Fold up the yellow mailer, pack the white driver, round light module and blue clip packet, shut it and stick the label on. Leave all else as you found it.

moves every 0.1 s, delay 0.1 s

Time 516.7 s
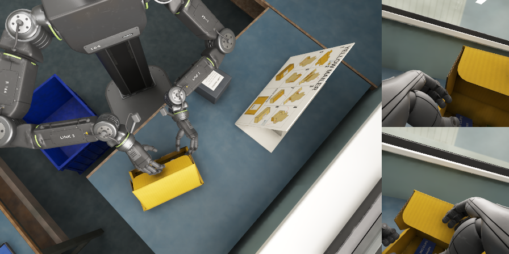C575 R475713279551586502540478411052t512507605i518572605m504572605r489573603l477574592e367681295 L495732289468553421413517546028t513481605i518440605m503440605r489440602l477439592e531719395

R499499501 L515494506515517495500i500490500m500490500r500489500
R499492501501500500500 L516496503515517494500t500505500l501497500e527459500
R499483502 L517498501515517494500l500497499
R500476501501500500500r500500499 L518499499515517495500
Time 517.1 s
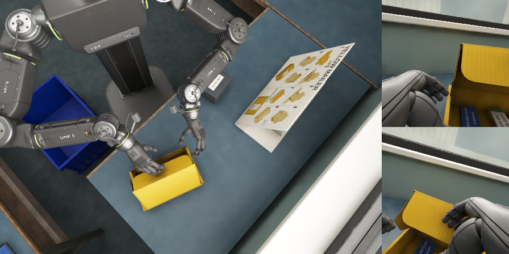C575 R475712279551586503540479411052t512507605i518572605m504572605r489573603l477574592e367681295 L500731291458567438425513565054t512494605i518428605m503428605r489428602l477427592e541707397

R502475500501500500500 L517501497515517495500
R505476496501500501500 L515503494515517495500
R509480492502500501500r500499500e511486496 L511505490515517495500
R513485488e516488496 L505508486514516495500
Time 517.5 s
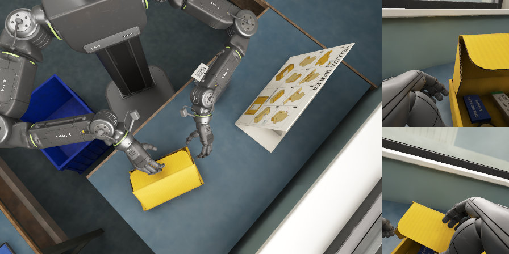C575 R476704279551586504540480411052t512507605i518572605m504572605r489573602l477574592e368677294 L506733290453579460440505580054t512494605i518428605m503427605r489427602l477425591e547695394

R515491485e517492497 L498509483512514495500
R516496483501501500500e518494497 L494511486508510497500l500500501
R515501483501501500500e517499498 L493512492
R513507484 L494513497
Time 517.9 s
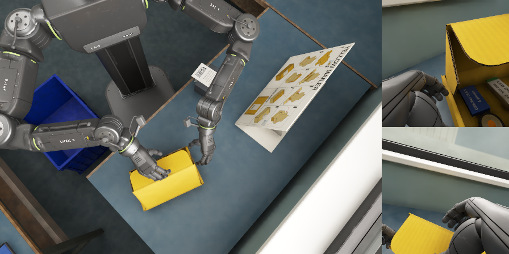C575 R481702273550586505540482410052t512507605i518572605m504572605r489572602l477574592e373673293 L506736285452585478453496588054t512494605i518428605m503427605r489427602l477425591e546690386

R510512487 L496511500
R506511492 L497508500
hold
hold
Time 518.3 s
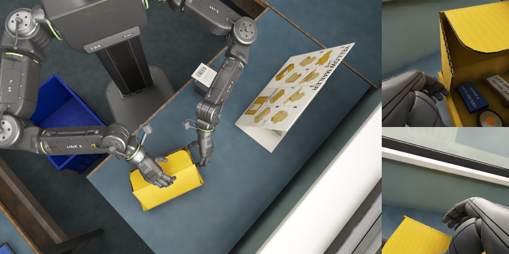C575 R485705269550586506540483410052t512507605i518572605m504572605r489572602l477574592e377675293 L505739285452585478454496589054t513494605i518428605m503427605r489427602l477425592e545691384

hold
hold
R497506500t500502500i500497501m500497501r500497500l500498500
R496511500t500505500i500496500m500499500l500497500 Li499499500
R495516501t501520497i500489499m500495499
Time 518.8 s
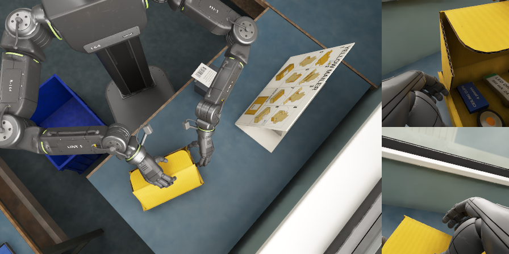C575 R485705269550586505540482410052t512507605i518571605m504571605r489571602l477573592e377675293 L505740285452585478454496589054t513494605i518428605m503427605r489427602l477425592e545691384

R496515503498500499500t500503500i500499500m500499500
R496516506495500498500t500497500
R495516508492500496500t499490501i500504501 Li499499500
R495516509490500495500t499492500i500502500
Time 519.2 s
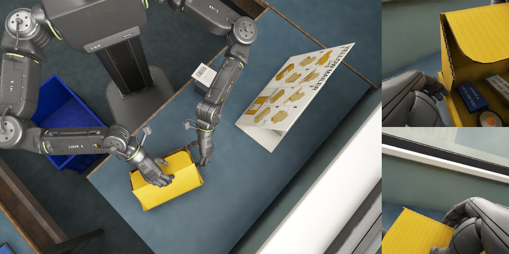C575 R483711270551586504540480410041t513515604i518567605m504569605r489569602l477571592e376679294 L505739285452585478454496589054t513494605i518428605m503427605r489427602l477425592e545691384

R494516511489500495500
R494517511488500495500e492520506
R494517511488500494500
R495516510489500494500m500499500
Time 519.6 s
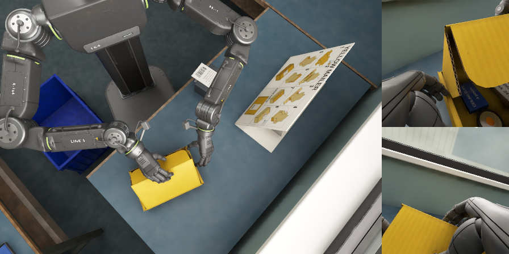C575 R482716273555583493538467414049t513507604i518569605m504569605r489570602l477571592e373686295 L504739285452585478454496589054t513494605i518428605m503427605r489427602l477425592e545691384

R496515509490500495500t500506500i500497500m500498500l500496500 Li499499500
R496513508491500496500t500513499i500494499m500496499l500494500
R497511507492500496500t501520498i500491499m500495499r500498500
R497507505494500497500t500513499i500494500l500499500
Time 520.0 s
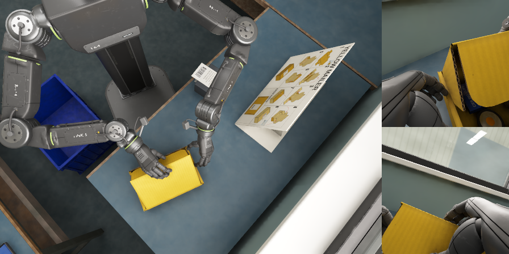C575 R481720275560578483536454419045t513510604i518567605m504569605r489570602l477568592e370693298 L504740285452585478454496589054t513494605i517427605m503427605r489427602l477425592e545692384

Rt500507499i500494500m500495500l500499500
Rt499501500m500495500
Rt499499500i500496500
Rt499498501i500498500m500497500
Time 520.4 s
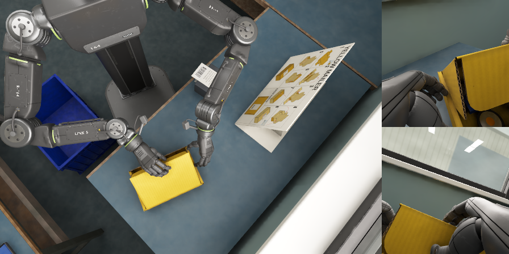C575 R480722276562576479535449421032t514520604i518563605m504566605r489568602l477566592e369696299 L504740285452585479454496589054t513494605i517427605m503427605r489427602l477425592e545692384

Rt499498501
Rt499498500i500499500
Rt499498500 L499500500i500499500
hold
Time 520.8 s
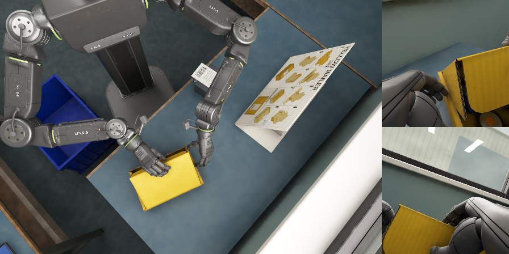C575 R480722276562576479535449421034t513518605i518563605m504565606r489568602l477566592e369696300 L504740285452585479454496589054t513494605i517427605m503427605r489427602l477425592e545692384

hold
Lt499499499
hold
L499499501
Lt500500501
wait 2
R499504502498500499500m500499500 Lt501502500i501497500m500498500r500498500l500498499
